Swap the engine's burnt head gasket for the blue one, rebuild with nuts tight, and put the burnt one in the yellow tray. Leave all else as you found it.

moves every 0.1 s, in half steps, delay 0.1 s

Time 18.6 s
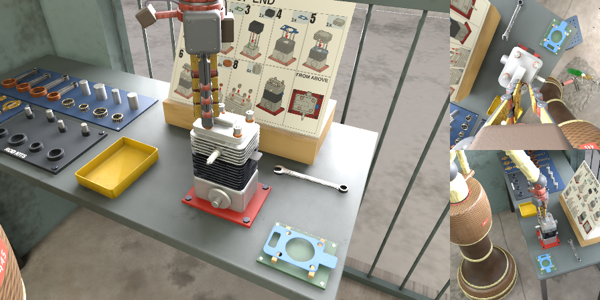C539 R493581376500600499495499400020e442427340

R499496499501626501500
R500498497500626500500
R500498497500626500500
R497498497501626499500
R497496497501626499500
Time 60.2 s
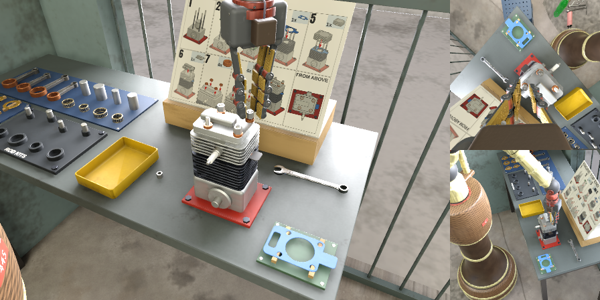C539 R512581380500600500401500486020e451434342

R498496496500618500500
R497498497500578500500
R497496497500534500500
hold
hold
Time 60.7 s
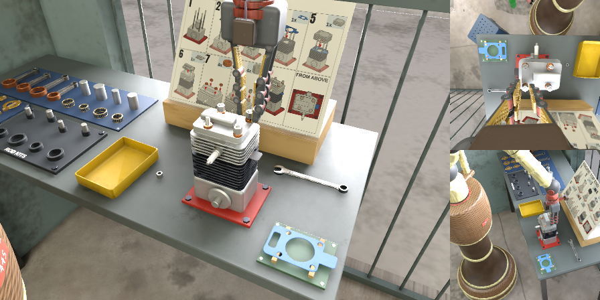C539 R512581380500600500409500542020e451434342

hold
R499496499501498499488
hold
R497496497500500500500
hold
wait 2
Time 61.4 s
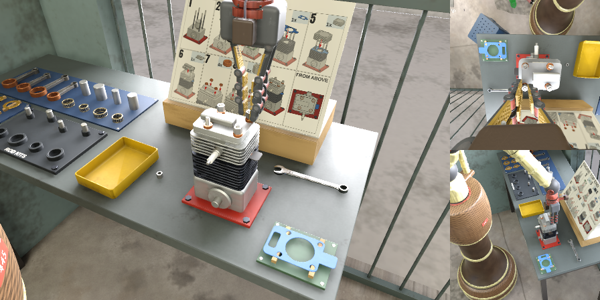C539 R512581380500600500409500542013e451434342

hold
hold
R500496497500474500500
R500496497500428500500
R500496497500390500500
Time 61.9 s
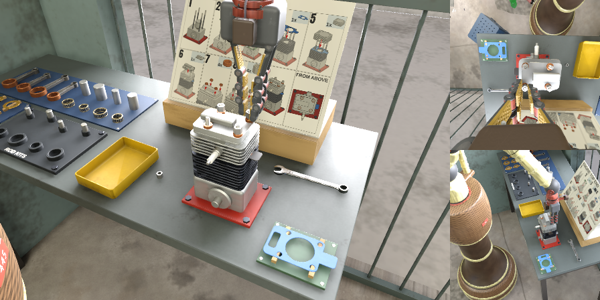C539 R512581380500600500407500537012e451434342

R500496497500376500500
R499496499500374500500
R499496499500374500500
R497496497500374500500
R497496497500374500500
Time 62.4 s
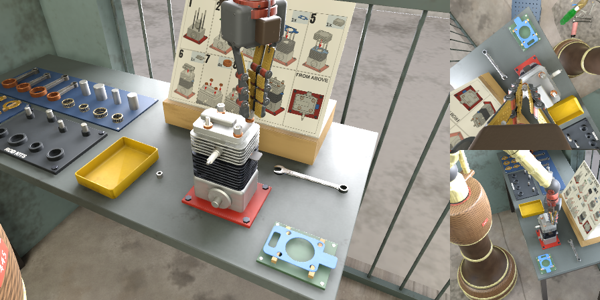C539 R513581380500600499420500440012e451434342

R497496497500374500500
R497496497500372500500
R497496497500372500500
R497496497500374500500
R496496496500374500500
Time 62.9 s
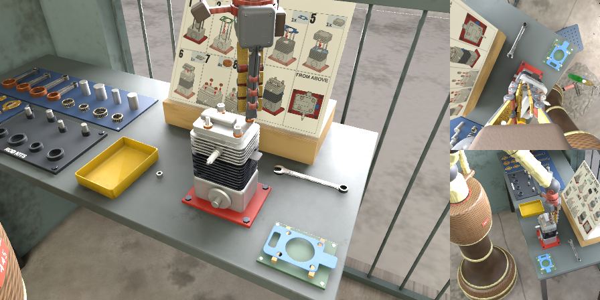C539 R513581381501600500516500401012e451434342

R496496496499374501500
R497496494499374501500
R497496494499374501500
R497496494500374500500
R497496494500374500500
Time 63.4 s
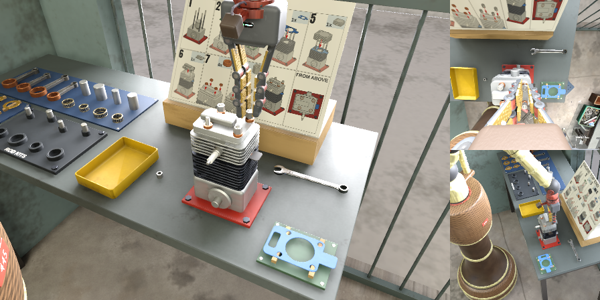C539 R513581381500600500595500469012e451434342

R497496494499374499500
R498496496499374499500
R498496496499372499500
R498496496500372500500
R500496494499374499500
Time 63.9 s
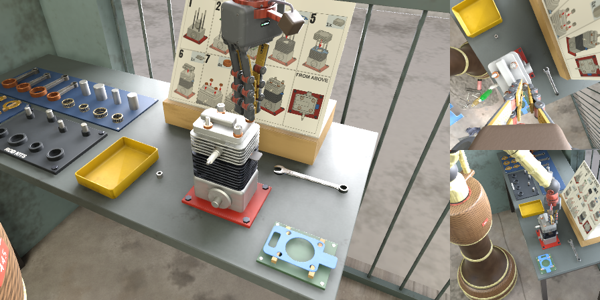C539 R512581381500600500572500570012e451434342

R500496494499374499500
R500496494499400499510
R498496496500446500508
hold
hold
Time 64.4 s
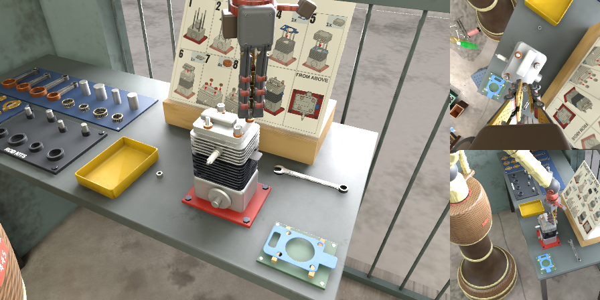C539 R512581381500600500491500600012e451434341

hold
R500496497
R499496499500526500500
R499498499500572500500
R499498499500610500500
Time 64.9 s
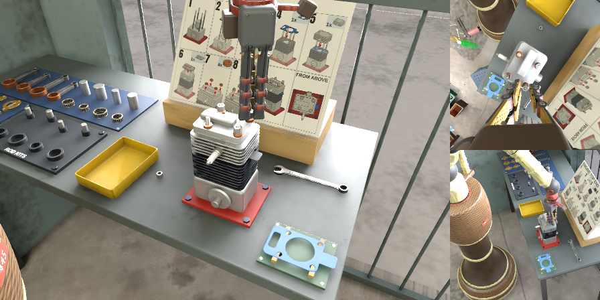C539 R512581380500600500496500600020e451434341

R500498497500624500500
R500496497500626500500
R498496496500626500500
R497496497500626500500
R497496497500626500500
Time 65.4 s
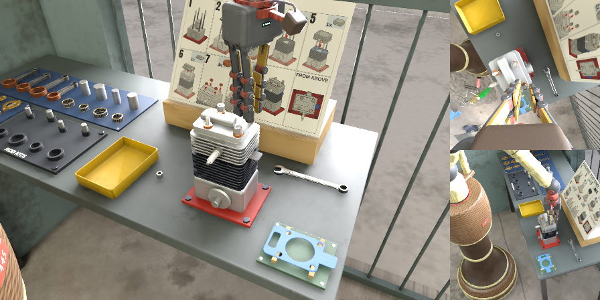C539 R512581380500600500583500556020e451434342

R499496499500628500500
R500496497501628499500
R500498497501626499500
R498498496500626500500
R497496497501626501500
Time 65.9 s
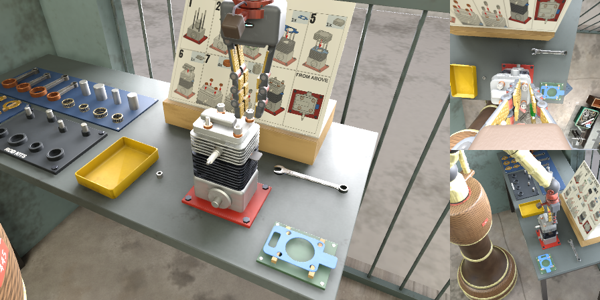C539 R513581381501600500588499452020e451434342

R497496497501626501500
R497496497500626500500
R498498496500626500500
R500496497500626500500
R500496497500626500500
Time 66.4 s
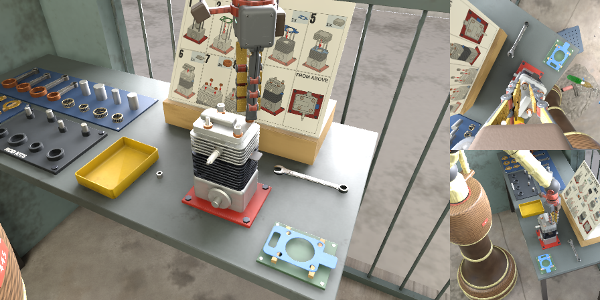C539 R512581380500600500499500400020e451434342

R499496499501626499500
R497498497501626499500
R497498497500626500500
R498496496501628501500
R499496499501628499500
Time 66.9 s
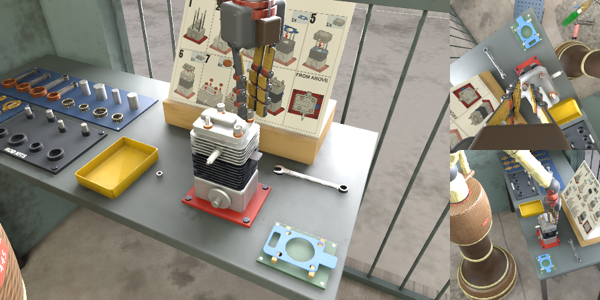C539 R512581380500600500411500455020e451434342

R499496499501626499500
R497496497500600500500
R498496496500554500500
hold
hold
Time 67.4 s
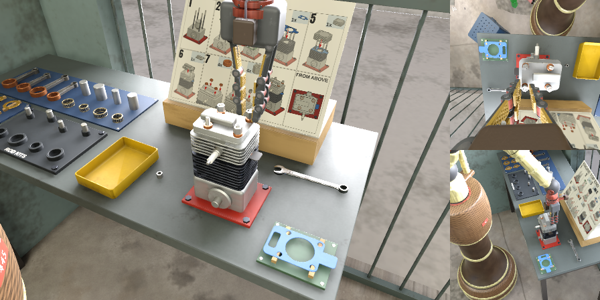C539 R512581380500600500409500541020e451434342

hold
R499496499500500500488
hold
hold
hold
hold
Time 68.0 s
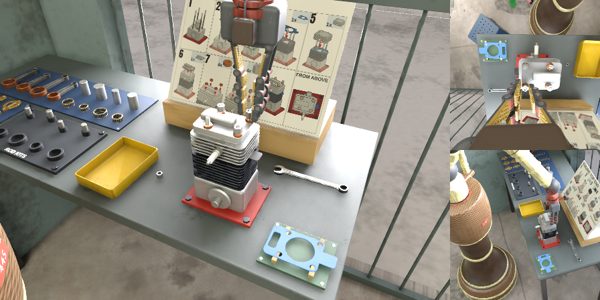C539 R512581381500600500409500542014e451434342

hold
hold
hold
R498496496500474500500
R498496496500426500500
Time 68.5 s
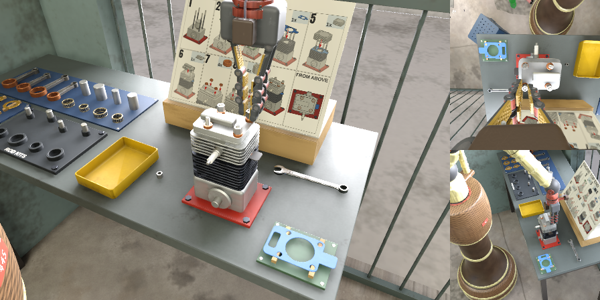C539 R512581381500600500409500542012e451434342

R498496496500390500500
R498496496500376500500
R498496496500374500500
R498496496500374500500
R498496496500374500500
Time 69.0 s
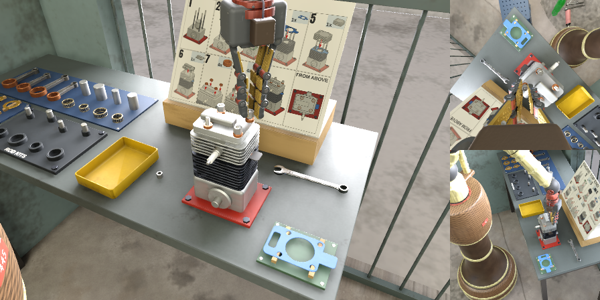C539 R512581381501600500414500449011e451434342

R500496497500374500500
R500496497500374500500
R500496497499374499500
R500496497499372499500
R500496497499372499500
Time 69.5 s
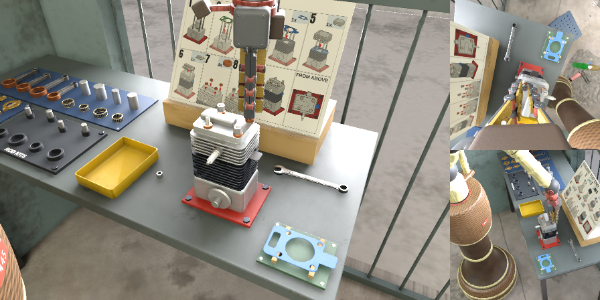C539 R512581380500600500494500400011e451434341

R497496497500374500500
R497496497500374500500
R497496497499374499500
R497496497499374499500
R497496497499374499500
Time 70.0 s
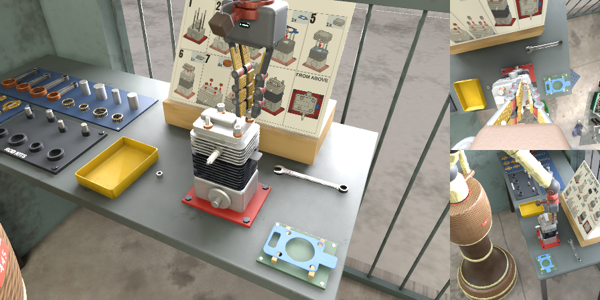C539 R513581381500600500586500449011e451434342

R497496497500374500500
R497496497500374500500
R498496496500374500500
R498496496499372499500
R498496496499372499500
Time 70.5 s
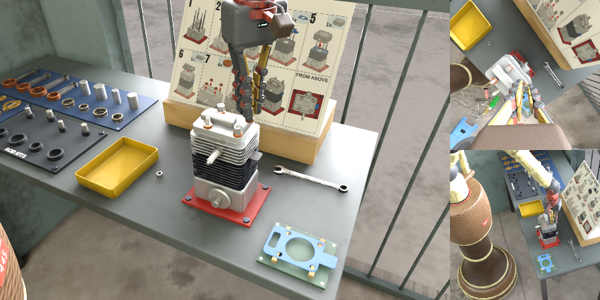C539 R513581381500600500585500552011e451434342

R497496494499374499500
R497496494500374500500
R498496496500400500510
R498496496500446500509
hold
